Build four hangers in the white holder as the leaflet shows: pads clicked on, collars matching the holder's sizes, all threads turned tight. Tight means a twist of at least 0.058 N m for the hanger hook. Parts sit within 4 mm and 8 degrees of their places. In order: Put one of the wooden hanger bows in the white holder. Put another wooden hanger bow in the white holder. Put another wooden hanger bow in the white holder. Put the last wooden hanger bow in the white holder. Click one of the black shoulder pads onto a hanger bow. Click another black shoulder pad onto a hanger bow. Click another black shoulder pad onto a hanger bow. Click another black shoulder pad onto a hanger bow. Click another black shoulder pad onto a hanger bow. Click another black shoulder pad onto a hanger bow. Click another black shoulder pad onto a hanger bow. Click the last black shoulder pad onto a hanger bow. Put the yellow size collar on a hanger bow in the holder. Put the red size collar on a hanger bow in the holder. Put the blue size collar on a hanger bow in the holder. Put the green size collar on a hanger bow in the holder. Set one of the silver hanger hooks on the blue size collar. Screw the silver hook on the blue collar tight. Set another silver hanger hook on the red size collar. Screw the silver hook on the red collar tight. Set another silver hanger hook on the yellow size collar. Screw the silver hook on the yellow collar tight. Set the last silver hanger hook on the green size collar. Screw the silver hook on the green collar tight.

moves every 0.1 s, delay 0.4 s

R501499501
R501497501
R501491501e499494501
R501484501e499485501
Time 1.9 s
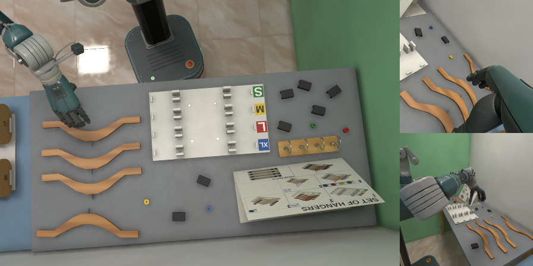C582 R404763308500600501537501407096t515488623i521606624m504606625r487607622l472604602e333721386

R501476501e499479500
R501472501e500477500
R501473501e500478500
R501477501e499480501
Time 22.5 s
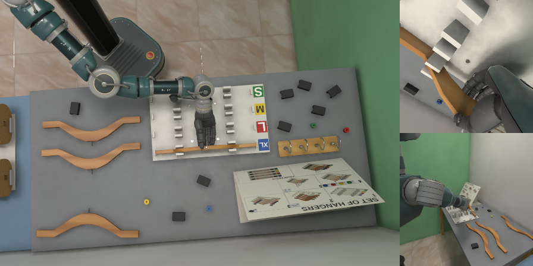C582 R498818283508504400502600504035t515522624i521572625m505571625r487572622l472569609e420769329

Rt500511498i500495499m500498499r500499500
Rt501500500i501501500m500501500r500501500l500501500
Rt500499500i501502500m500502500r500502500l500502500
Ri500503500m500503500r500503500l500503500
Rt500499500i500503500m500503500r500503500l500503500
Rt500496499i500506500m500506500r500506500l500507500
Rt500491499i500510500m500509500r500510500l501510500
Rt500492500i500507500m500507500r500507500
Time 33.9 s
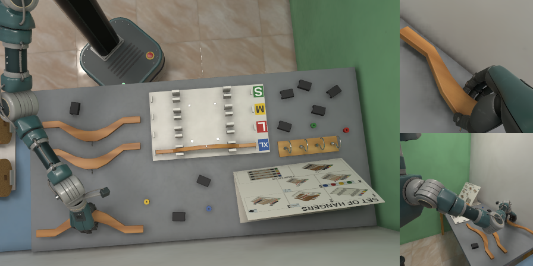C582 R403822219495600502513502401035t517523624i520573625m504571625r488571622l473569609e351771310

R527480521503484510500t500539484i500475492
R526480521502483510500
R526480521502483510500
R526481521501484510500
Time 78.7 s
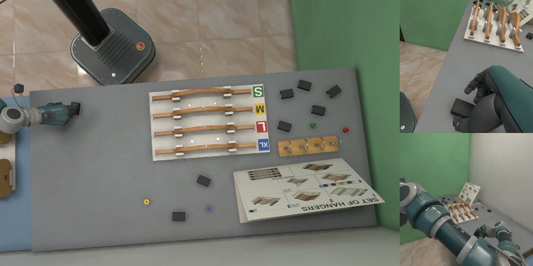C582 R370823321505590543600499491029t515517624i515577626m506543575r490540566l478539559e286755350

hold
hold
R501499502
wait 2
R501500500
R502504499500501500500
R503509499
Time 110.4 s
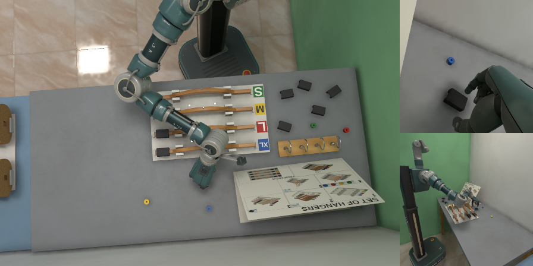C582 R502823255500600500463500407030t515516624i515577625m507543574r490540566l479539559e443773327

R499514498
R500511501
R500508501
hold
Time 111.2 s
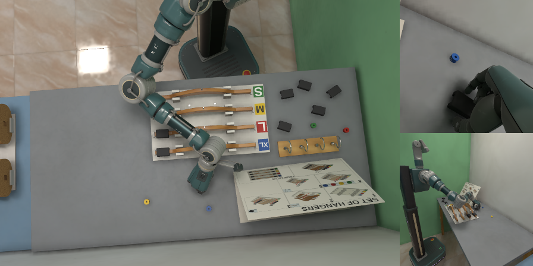C582 R501834251500600500462500408030t515516624i515577625m507543574r490540566l479539559e445776327

Rt500508500i500492500
Rt500512500i500489500
Rt500511500i501489500
Rt500509500i500496500
Rt500501499i501497499
Rt501509497i502489497m500500498r500500498l500501499
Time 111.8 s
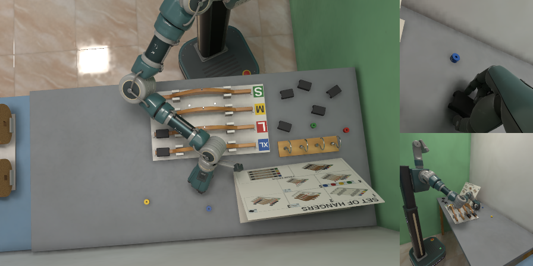C582 R501834251500600500462500408023t515520624i515573625m507543574r490540566l479539559e446776327

Rt502515495i503481494m500500497r500500497l501500497
Rt502518495i503481494m500500497
Rt501519495m500500497r500500497l501500497
Rm500500497r500500497l500500497
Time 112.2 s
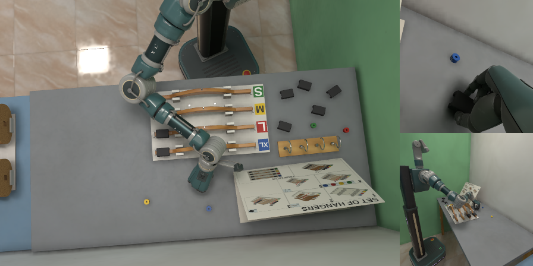C582 R501833251500600500462500408016t515525624i515569625m507543574r490540566l479539559e446776327

Rt502519495m500500497
Rm500500497r500500497l500500498
R500498501
R500494501m500500497r500501497l500501498
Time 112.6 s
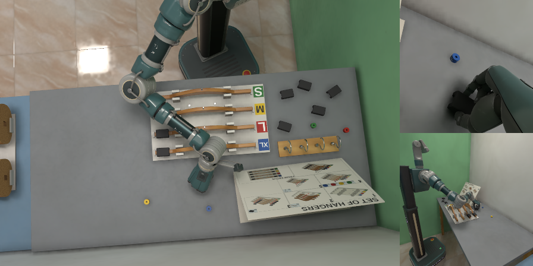C582 R501834251500600500462500408015t515525624i516567625m507543570r490540562l479539556e446776327

R502488502
R508480506500498500500
R515474512501495500500m500501498r499501499l500501499
R526473520503491500500e500493494
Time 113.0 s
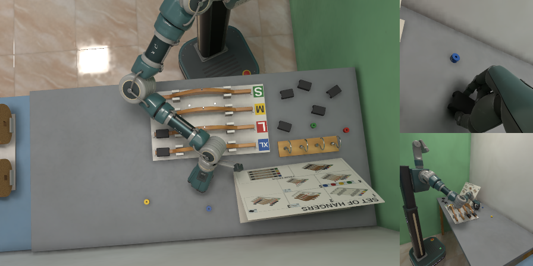C582 R501833251500600500462500408015t515526624i516567625m507544567r491540559l479539553e446776327

R535475527504489499500e504495493
R540476530504487499500t503519495m500501499r500501499l500501499
R542478531504486499500
R543481532505486499500
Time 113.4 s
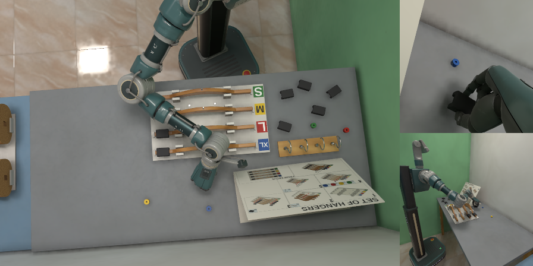C582 R505825254501600501466501406015t515526624i516567625m507544564r490541557l478540552e445775326

R544485532505486500500
R544493532505486500500
R542503530504487500500
R534513526503489500500e518510498
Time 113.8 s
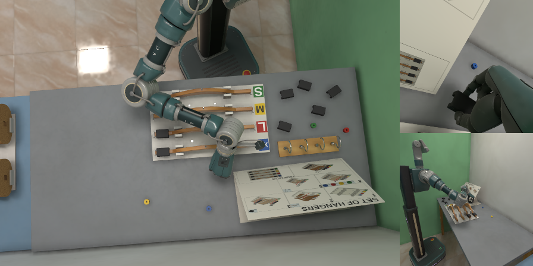C582 R521815267501600507484507401016t516526624i516567625m507545563r490542556l478541551e448774323

R524519519503492500500e512508500
R513517511
R506512505
R502506502500499499500
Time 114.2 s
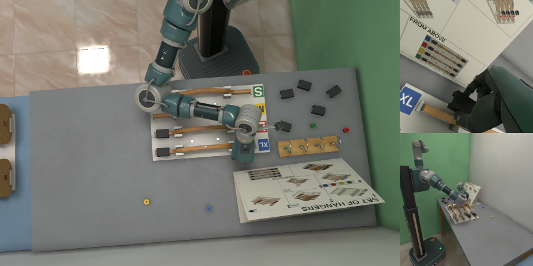C582 R539814280499599513503513401016t516526624i516567625m507545563r490542556l478542551e458778320

hold
hold
hold
R500500501500501501500
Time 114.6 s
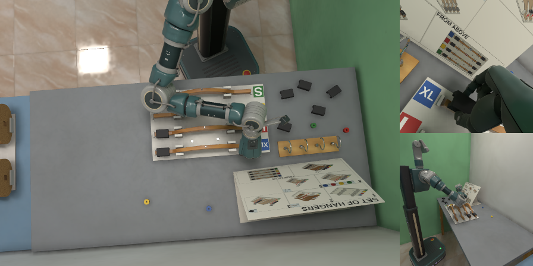C582 R543820284498599515509515402016t516526624i516567625m507545563r490542556l478542551e462781321

R499502502
R498504502500501501500
R498505502501501502500
R498505502
R500505502
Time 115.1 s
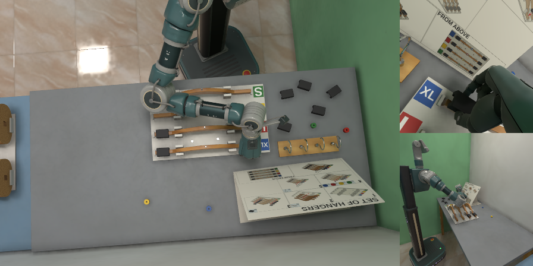C582 R543821284498599515509516402016t516526624i516567625m507545563r490542556l478542551e462781321

R500504503
R500502504
R500500505499500500500t503519495i501482495r500501499
R500500505497500500500
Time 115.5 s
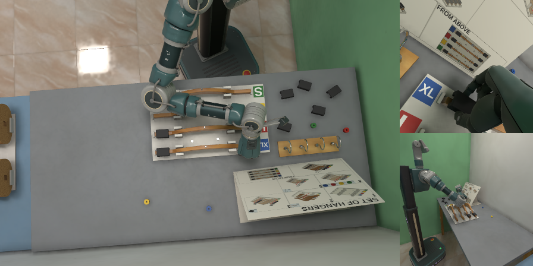C582 R542823284496599517507517402016t516526624i516567625m507545563r490542556l478542551e462782321

R500502505493500500500
R500503504490500500500
R500503504491500500500
R500502502493500500500
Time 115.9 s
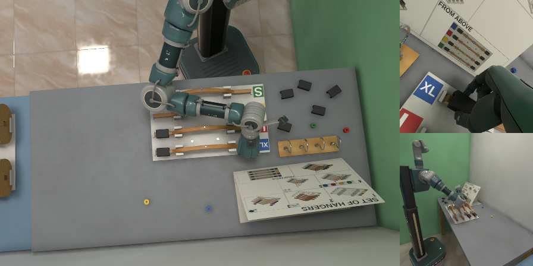C582 R542824285497599516507516402015t516526624i516568625m507545563r490543556l478542551e461782322

R500501502496501499500
hold
R501500501499500500500
hold
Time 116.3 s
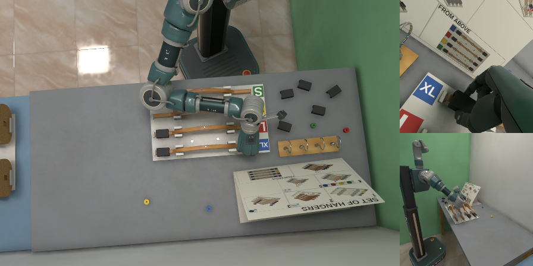C582 R542825285497600505508505400015t516527624i515568625m507545563r490543556l478542550e460783324

hold
hold
hold
R500500500
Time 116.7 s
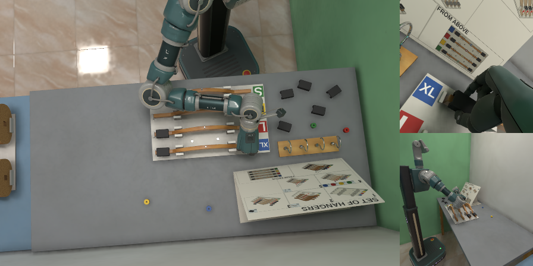C582 R542825285498600501507501400015t516527624i515568625m507545563r490543556l478542550e459784325

Rt502517495i503480494
hold
R500500501
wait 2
R501501501t503529489i505470488m500500501r500500501l500500501
R501503501t505540481i508460479
R500503501t505541480i507459478
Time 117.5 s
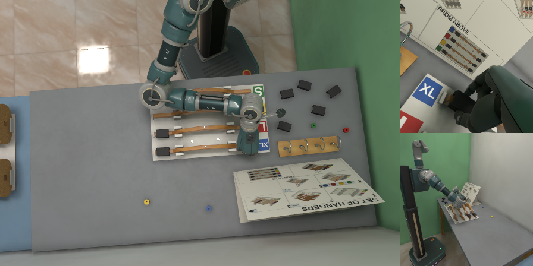C582 R542825285498600501508501400015t516526624i515567625m507545563r490543556l478542550e459784325

R499502501500500500500t504542480i503458477
R499502501t504541480m500500499r500500499
R500503501
R501507501
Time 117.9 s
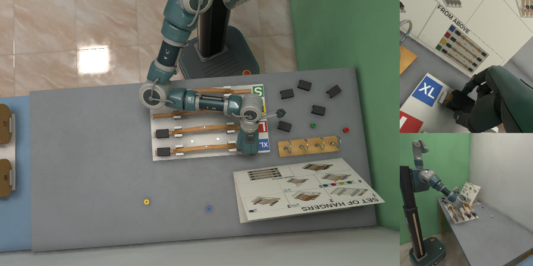C582 R542826285498600501507501400014t517527624i519567625m507545563r490543556l478542551e459784325

R500510501
R500511501
R500509501
R500505501
